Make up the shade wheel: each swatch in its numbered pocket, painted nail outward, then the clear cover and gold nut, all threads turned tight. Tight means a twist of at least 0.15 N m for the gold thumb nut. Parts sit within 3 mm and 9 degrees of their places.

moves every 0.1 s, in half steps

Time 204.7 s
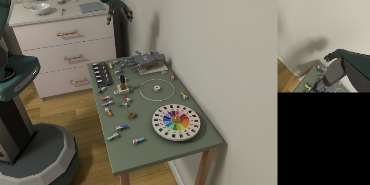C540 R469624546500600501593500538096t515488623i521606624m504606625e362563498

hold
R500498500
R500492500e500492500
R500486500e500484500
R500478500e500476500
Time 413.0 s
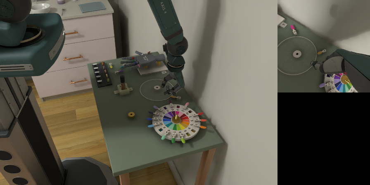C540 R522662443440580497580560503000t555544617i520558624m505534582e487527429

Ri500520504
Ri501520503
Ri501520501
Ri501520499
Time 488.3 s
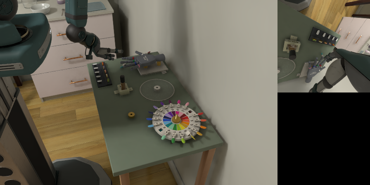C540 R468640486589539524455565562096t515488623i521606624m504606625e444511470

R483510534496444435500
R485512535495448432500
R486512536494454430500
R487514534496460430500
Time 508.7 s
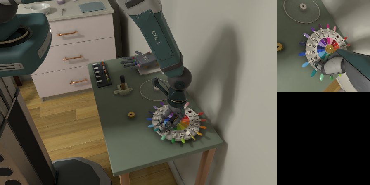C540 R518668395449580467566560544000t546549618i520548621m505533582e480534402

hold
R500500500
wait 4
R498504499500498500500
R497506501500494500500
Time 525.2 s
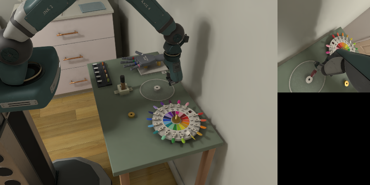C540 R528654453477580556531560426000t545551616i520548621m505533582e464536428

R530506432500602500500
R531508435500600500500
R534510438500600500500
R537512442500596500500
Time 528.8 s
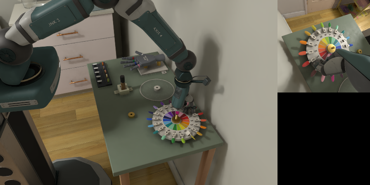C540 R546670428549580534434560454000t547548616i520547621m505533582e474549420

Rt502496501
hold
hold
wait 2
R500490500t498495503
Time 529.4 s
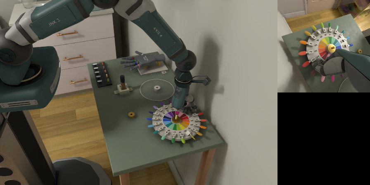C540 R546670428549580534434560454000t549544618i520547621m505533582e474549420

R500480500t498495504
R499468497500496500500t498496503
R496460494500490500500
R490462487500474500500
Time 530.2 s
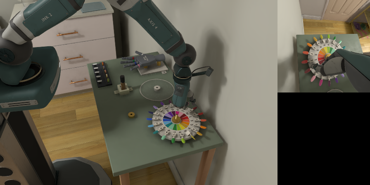C540 R542660423533580550456560433000t547539621i520547621m505533582e469540415

R488494468500416500500
R490496469500412500500
R492496473500412500500
R494498473500410500500
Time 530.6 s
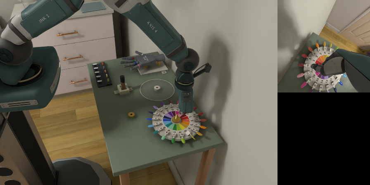C540 R538658416493580560510560421000t547539621i520547621m505533582e469540410

R496498474500408500500
R499498478500408500500
R500500480500408500500
R502500481500406500500
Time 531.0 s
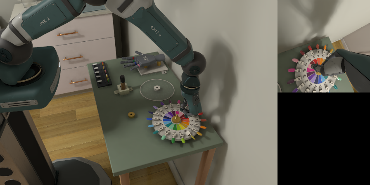C540 R536658411461580546552560440000t547539621i520547621m505533582e470543407

R503498484500404500500
R502500486500402500500
R502500486500402500500
R504500486500402500500
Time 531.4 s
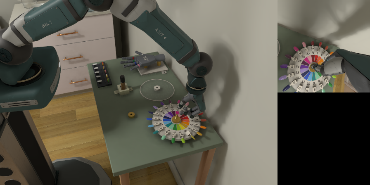C540 R535658406440580509579560488000t547539621i520547621m505533582e472547407

R506500487500400500500
R506502487500400500500
R506502487500402500500
R506500487500402500500
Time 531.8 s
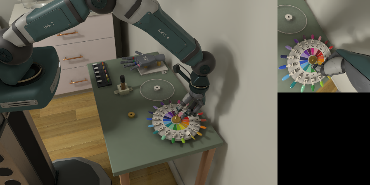C540 R537658401453580463563560549000t547539621i520547621m505533582e473548408

R507500488500400500500
R510502487500400500500
R513504486500404500500
R513506486500412500500
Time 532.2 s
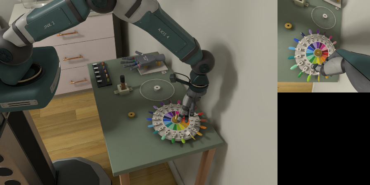C540 R540659398484580442522560577000t547539621i520547621m505533582e474548409

R515508487500420500500
R516510489500432500500
R514514493500446500500
R509520495500466500500
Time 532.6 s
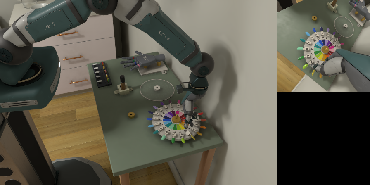C540 R545661396519580443475560576000t547539621i520547621m505533582e474550408

R506522496500482500500
R503516497500492500500
R500508500
hold
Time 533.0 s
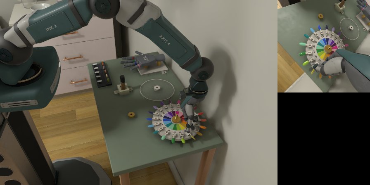C540 R546664395524580445468560573000t547539621i520547621m505533582e475552408

hold
R500500500
hold
Rt499506498
Rt502506497
Rt502505498
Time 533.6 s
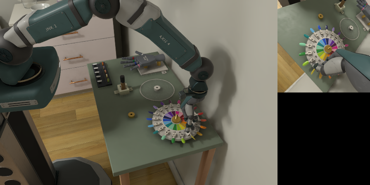C540 R546664395524580445469560573000t547543620i520547621m505533582e475552408

hold
hold
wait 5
R500508500
R500516500
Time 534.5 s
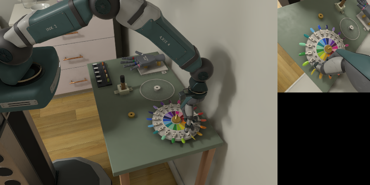C540 R546665395524580445469560573000t549545619i520547621m505533582e475552408

R500522500
R500522500
R500516500
R500508500
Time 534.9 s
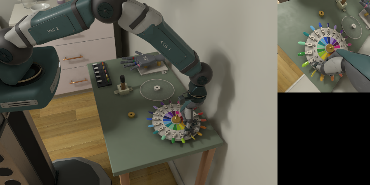C540 R546669395524580445469560573000t549545619i520547621m505533582e477555408

hold
hold
hold
Rt497503499
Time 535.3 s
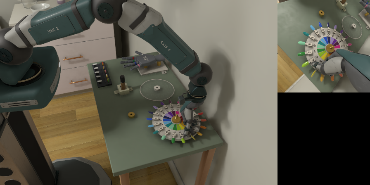C540 R546670395524580445469560573000t549545619i520547621m505533582e477555408

hold
hold
Rt497502500
hold
Rt497501500
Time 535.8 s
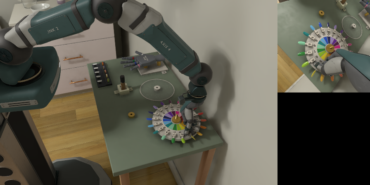C540 R546670395524580445469560573000t544548618i520547621m505533582e477555408

hold
Rt497500500
Rt497500501
hold
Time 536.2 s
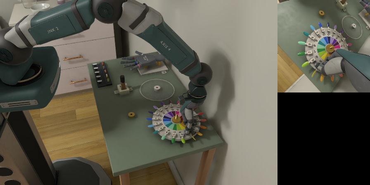C540 R546670395524580445469560573000t541549618i520547621m505533582e477555408

Rt497501500
Rt497501500
hold
hold
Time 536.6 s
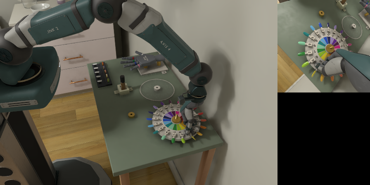C540 R546669395524580445469560573000t540549619i520547621m505533582e477555408

hold
Rt499501500
R503498499
R502496501
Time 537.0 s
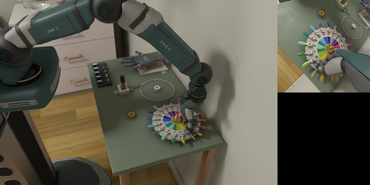C540 R546669395524580445469560573000t540549619i520547621m505533582e477555408

R500494500
R500492500
R500490500
R500492500
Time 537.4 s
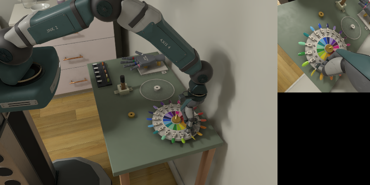C540 R546667395524580445469560573000t539549619i520547621m505533582e476554408

R500494500
hold
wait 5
Rt500496501
hold
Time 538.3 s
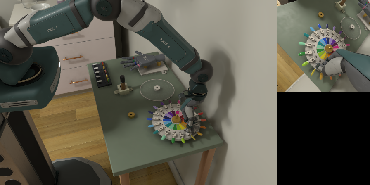C540 R546667395524580445469560573000t539549619i520547621m505533582e476554408

Rt500496501
Rt500498501
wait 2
Rt500499501
hold
Rt500498501
Rt500498501
Rt500498501
hold
R498500499500496500500t508499499
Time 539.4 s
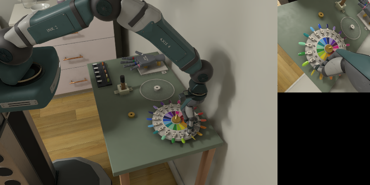C540 R546667395524580445469560573000t539542622i520547621m505533582e476554408

R498500499500484500500
R498500499500468500500t507500498
R498500499500460500500t505500498
R500500500500462500500t503500499
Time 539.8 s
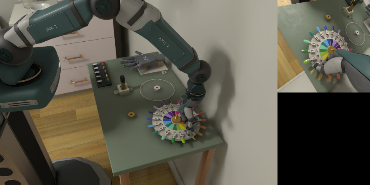C540 R546667395534580450455560566000t547542620i520547621m505533582e475552408

R499500502500476500500
hold
R500500500
hold
Rt498510496
